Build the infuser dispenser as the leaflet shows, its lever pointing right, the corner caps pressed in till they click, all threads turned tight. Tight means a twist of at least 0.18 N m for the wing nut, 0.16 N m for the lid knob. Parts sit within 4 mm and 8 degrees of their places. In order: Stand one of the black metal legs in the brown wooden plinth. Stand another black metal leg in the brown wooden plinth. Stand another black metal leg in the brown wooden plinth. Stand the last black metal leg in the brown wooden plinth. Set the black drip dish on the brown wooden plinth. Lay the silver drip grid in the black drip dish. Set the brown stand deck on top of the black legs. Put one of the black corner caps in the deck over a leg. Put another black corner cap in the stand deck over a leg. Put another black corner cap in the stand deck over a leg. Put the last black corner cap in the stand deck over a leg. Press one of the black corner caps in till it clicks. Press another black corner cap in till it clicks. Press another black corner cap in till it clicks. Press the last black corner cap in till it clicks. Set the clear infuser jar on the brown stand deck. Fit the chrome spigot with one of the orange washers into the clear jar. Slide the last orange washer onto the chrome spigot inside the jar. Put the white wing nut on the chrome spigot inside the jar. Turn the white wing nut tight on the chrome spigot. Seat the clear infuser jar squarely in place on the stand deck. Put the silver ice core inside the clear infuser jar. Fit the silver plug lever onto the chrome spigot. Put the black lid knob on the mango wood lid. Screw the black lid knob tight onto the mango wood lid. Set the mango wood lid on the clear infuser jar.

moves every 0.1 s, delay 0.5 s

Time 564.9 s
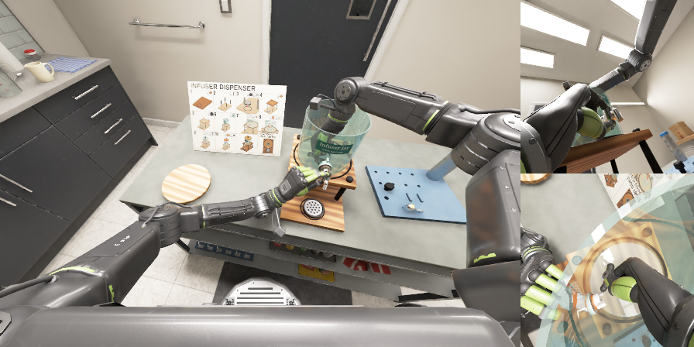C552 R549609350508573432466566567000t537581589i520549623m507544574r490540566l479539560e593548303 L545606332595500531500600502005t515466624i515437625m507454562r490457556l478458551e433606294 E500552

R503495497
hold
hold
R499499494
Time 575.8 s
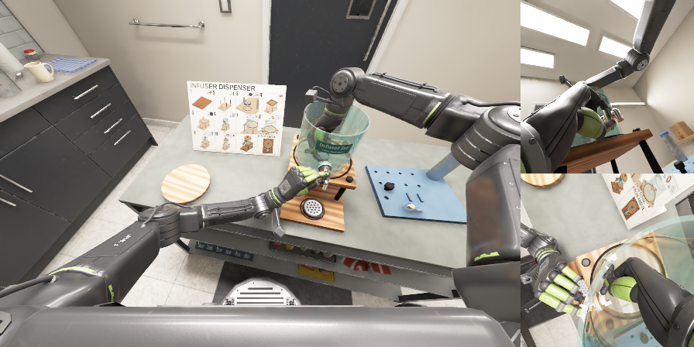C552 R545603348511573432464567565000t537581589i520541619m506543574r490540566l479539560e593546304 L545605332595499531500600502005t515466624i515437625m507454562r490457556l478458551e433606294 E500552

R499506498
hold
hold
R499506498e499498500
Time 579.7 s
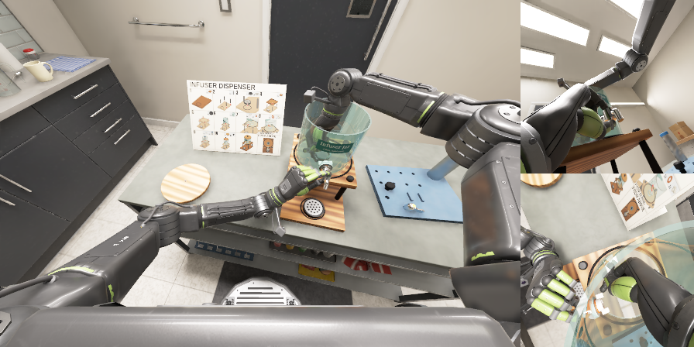C552 R545603351511573432463566565000t537582588i520547622m506543574r490540566l479539560e590545305 L545604332595500531500600502006t515466624i515437625m507454562r490457556l478458551e433606294 E500552

R500495495
R501492491501500500500
R502491488
R501494488
R499497489
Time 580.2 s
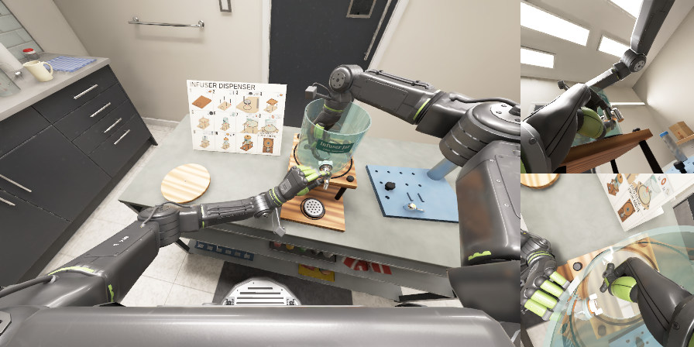C552 R546603353511573432463566565000t537582588i520547622m506543574r490540566l479539560e589546306 L545604332595500531500600502006t515466624i515437625m507454562r490457556l478458551e433606294 E500552

R498499491
R498499494
hold
hold
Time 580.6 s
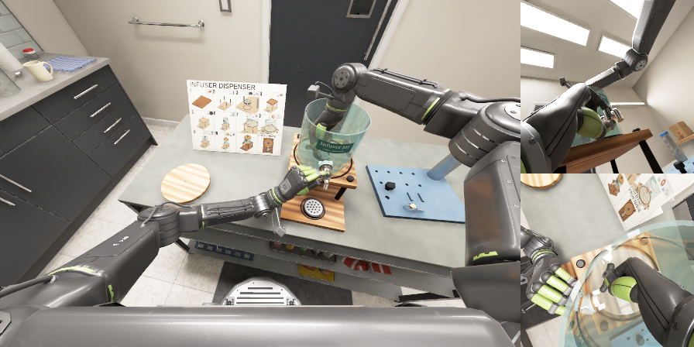C552 R546601349511573433463566566000t537582588i520547622m506543574r490540566l479539560e593544303 L545604332595500531500600502006t515466624i515437625m507454562r490457556l478458551e433606294 E500552

hold
R497502499e497498502
R496505499
R496506499
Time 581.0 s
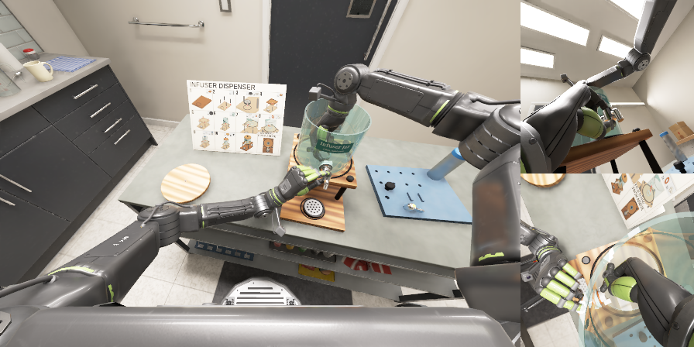C552 R546601347511573433463566566000t537582588i520547622m506543574r490540566l479539560e594544302 L545604332595499531500600502006t515466624i515437625m507454562r490457556l478458551e433606294 E500552

R498507499
R500506499
R501506498
R501505498
hold
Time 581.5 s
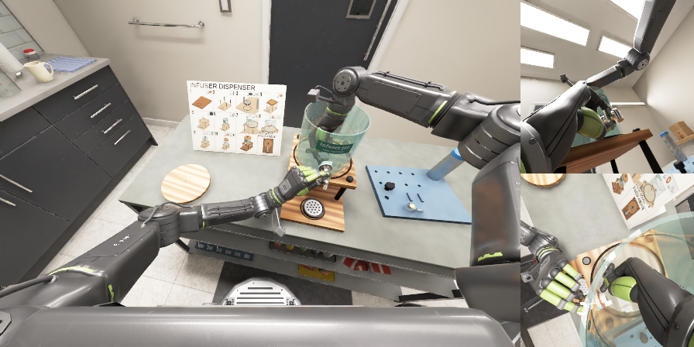C552 R545603347511573433463566565000t537582588i520547622m506543574r490540566l479539560e594545303 L545605332595499531500600502006t515466624i515437625m507454562r490457556l478458551e433606294 E500552

hold
hold
R502506497
R501508497
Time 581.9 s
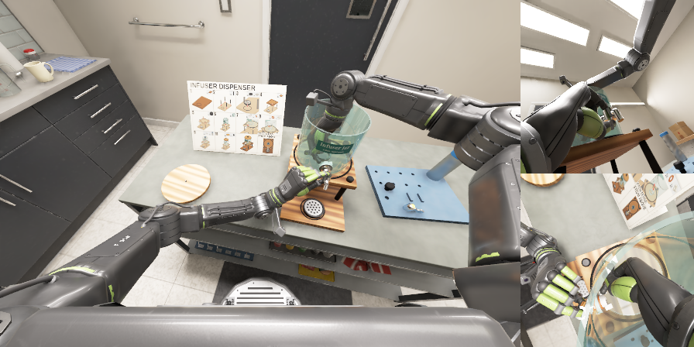C552 R545604347511573433463566566000t537581589i520542619m506543574r490540566l479539560e594546303 L545605332595500531500600502006t515466624i516437625m507454562r490457556l478458551e433606294 E500552

R502510497
R502510496
hold
R503508496
hold
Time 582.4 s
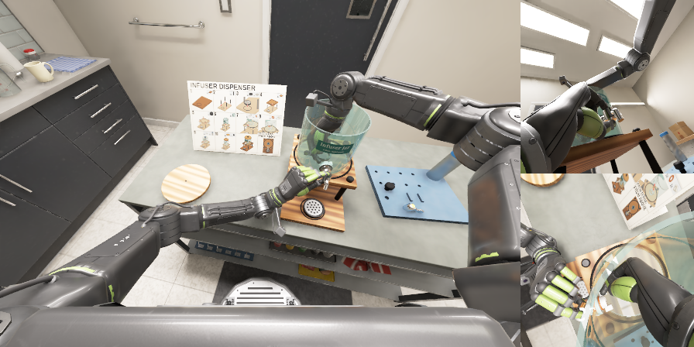C552 R545605348511574433463565566000t537581589i520539618m506543574r490540566l479539560e594546303 L545605332595500531500600502006t515466624i516437625m507454562r490457556l478458551e433606294 E500552

hold
R503502496
R502498498
R503496502
R504495507
R505496512
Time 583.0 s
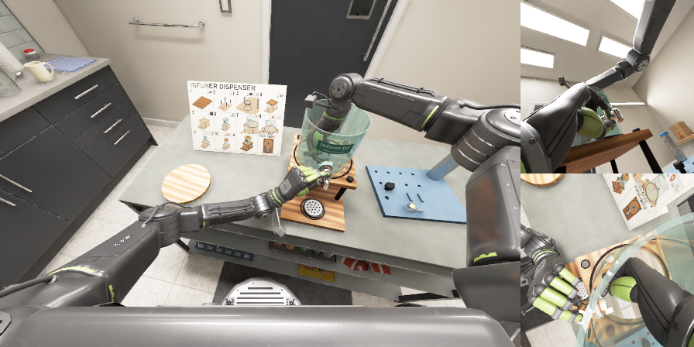C552 R545606348511574433463565566000t537581589i520536616m506543574r490540566l479539560e593546304 L545605332595499531500600502006t515466624i516437625m507454562r490457556l478458551e434606294 E500552

R505498513
R502499508
hold
hold
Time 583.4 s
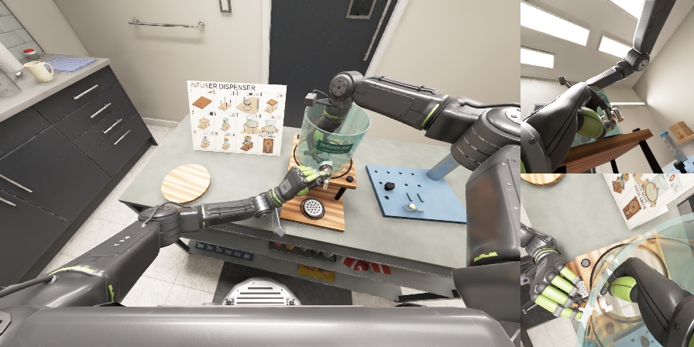C552 R545604349511573433463566565000t537581589i520542619m506543574r490540566l479539560e592546304 L545605332595500531500600502006t515466624i516437625m507454562r490457556l478458551e433606294 E500552

hold
Lt504472488i508538479
Lt501490497i502514495
Lt500501500i500499500
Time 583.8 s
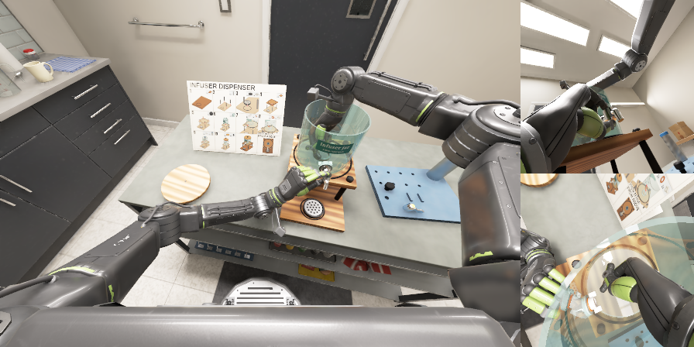C552 R547604353511573433463566565000t537582588i520547622m506543574r490540566l479539560e590546305 L545605332595499531500600502006t515466624i516437625m507454562r490457556l478458551e433606294 E500552

Lt500503500i500496500
Lt500505500i500494500
Lt500516500i500486500m500499503r500502504l501502503
Lt500513500i500487500m500501506r500501503l501503505
Lt500508500i500494500m500503508r500502507l501502506
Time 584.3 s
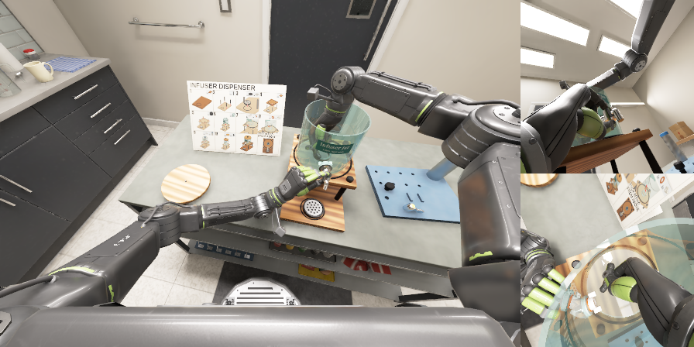C552 R547604353511573433463566565000t537582588i520547622m506543574r490540566l479539560e590546305 L545605332595500531500600502008t515468624i515436625m507454562r490457556l478458551e433606294 E500552

Lm500502507r500500504
Li500502500m500500505r500500504l501500504
R500498499 Lm500500504r500500502l500500502
R502495499 L496499498r500500502l500500502
